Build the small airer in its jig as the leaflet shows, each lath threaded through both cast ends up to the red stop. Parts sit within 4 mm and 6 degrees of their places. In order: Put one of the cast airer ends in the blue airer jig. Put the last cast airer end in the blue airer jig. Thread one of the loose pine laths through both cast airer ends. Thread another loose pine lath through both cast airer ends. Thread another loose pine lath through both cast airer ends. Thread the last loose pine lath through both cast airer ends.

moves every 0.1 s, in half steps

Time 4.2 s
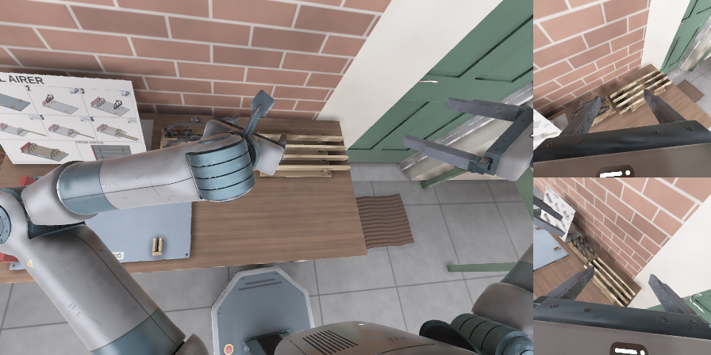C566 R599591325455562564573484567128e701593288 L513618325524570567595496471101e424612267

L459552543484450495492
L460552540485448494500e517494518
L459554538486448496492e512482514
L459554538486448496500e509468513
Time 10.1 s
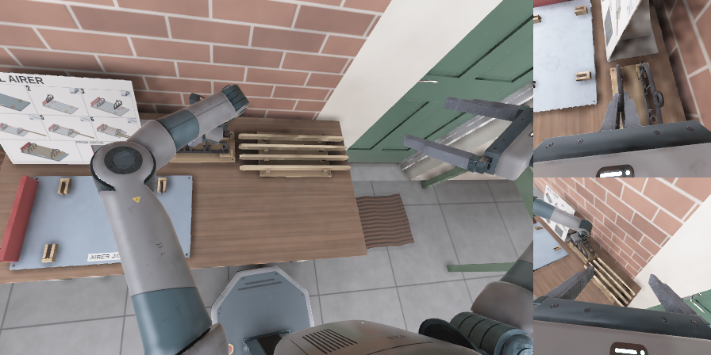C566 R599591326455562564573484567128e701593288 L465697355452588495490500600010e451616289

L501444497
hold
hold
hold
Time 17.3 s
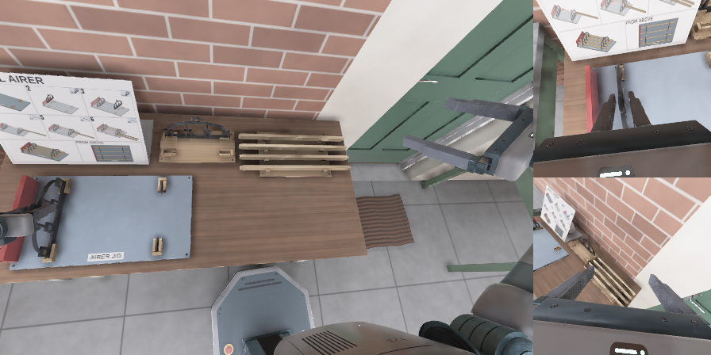C566 R598591325455562564573484567128e701593288 L371699290495587548600500510040e398612181

hold
hold
L502494495
L502478487
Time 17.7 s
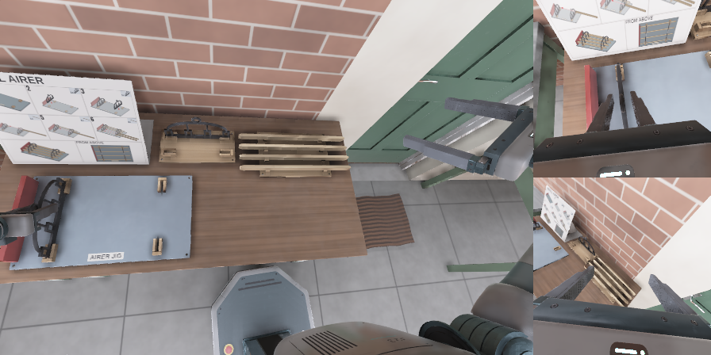C566 R598591325455562564573484567128e701593288 L371699290495587548600500510040e398612181

L504456475
L506426460
L511404449500498500500
L523392455500492500500
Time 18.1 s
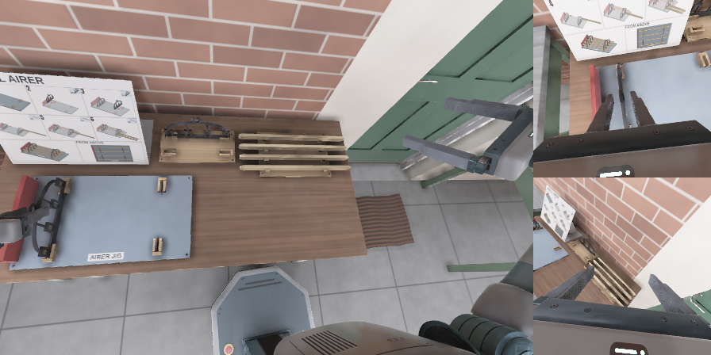C566 R598591325455562564573484567128e701593288 L372689285495587548599500510040e399613174

L541398475500486500500e511508458
L565426515500474500500e501502497
L584456554500466500503e491494541
L597480582500458500500
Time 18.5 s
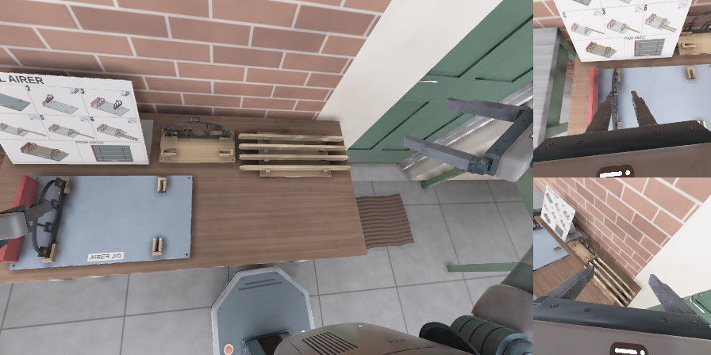C566 R599591325455562564573484567128e701593288 L379679285490587548598500521043e400613170

L605492596501456502500
L607496596501454502500
L610498597501454502500
L610496597503452501500
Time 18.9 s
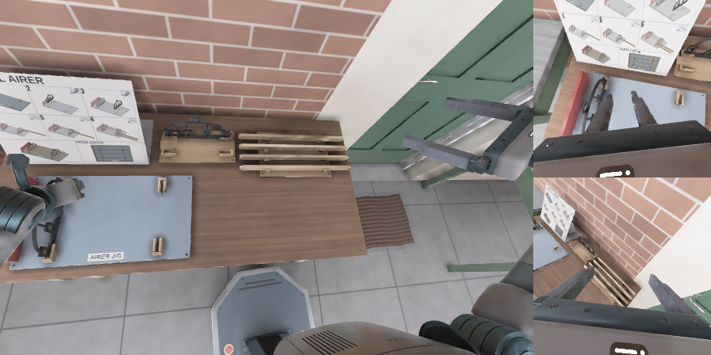C566 R598591325455563564573484567128e700593288 L395678300478587543590501543043e397610187

L610498597503452501500
L610498597503452501500e516470685
L610500597501454502500e528468690
L609498596502454504500
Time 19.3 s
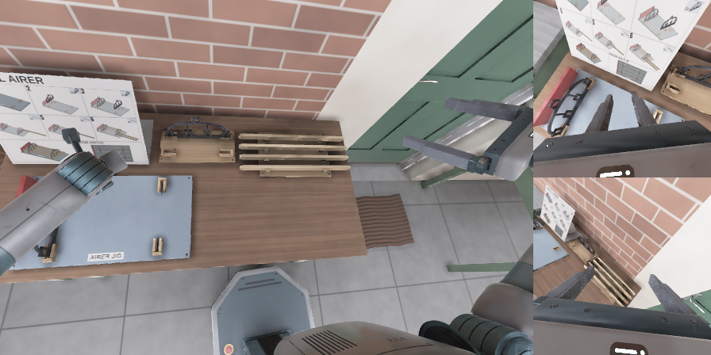C566 R598591325456562564573484566128e700593288 L413679317467587536575501566043e399606213

L608498594502454504503
L609496596502452504500
L611498595503452501500
L611500595503454501500
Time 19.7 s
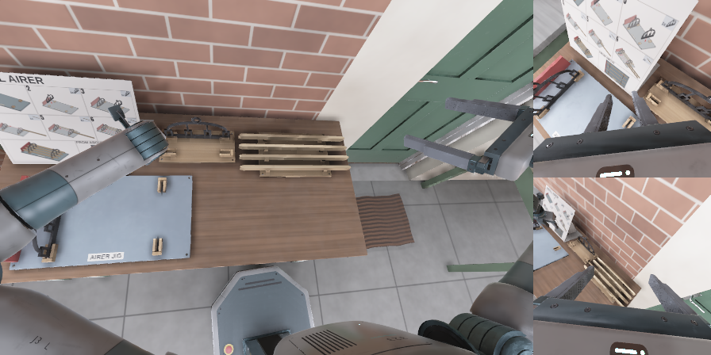C566 R599591325455562564573484566128e700593288 L429678332457586527556501583046e408603242

L612500592501454502500e610498672
L612500594501454502500e621498664
L612498594501454502500
L612498594503454501500
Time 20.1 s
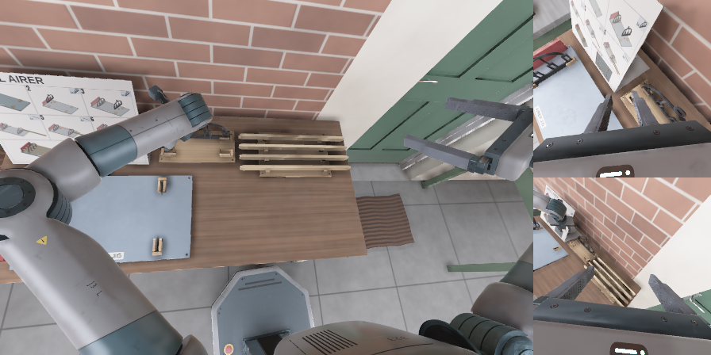C566 R599591325455562564573484566128e700593288 L446679347451586516534501594046e425602267

L612500592504454503500
L613500591504454503500
L611500590502454504500
L609500587501456502500
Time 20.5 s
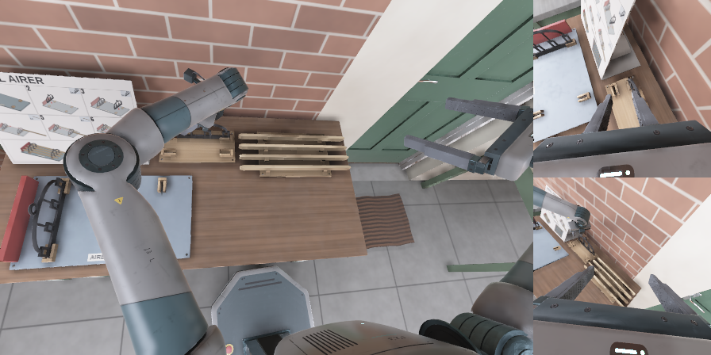C566 R599591325455562564573484566128e701593288 L463679362448585504509501600046e447605287

L601500581503460501503
L584498566503468501500
L562498546503476501500
L535498527503486501500
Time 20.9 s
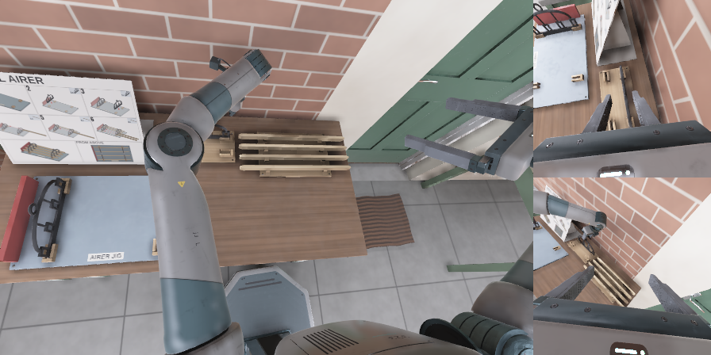C566 R599591325455562564573484566128e701593288 L476679372448585495492501600049e472609298

hold
hold
hold
L499498498
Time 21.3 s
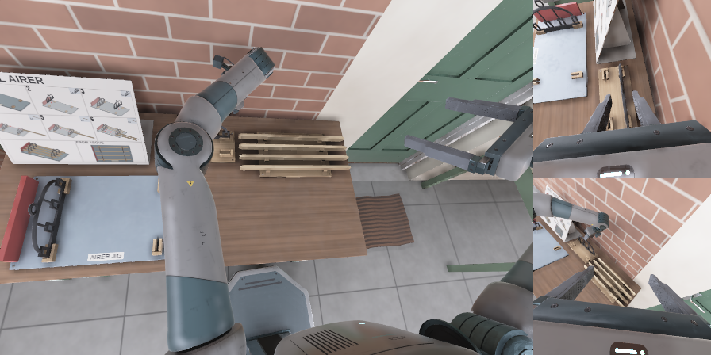C566 R599591325455562564573484567128e700592288 L477679373447585494490500599049e477610300

hold
L498502496
L486516496
L475534496
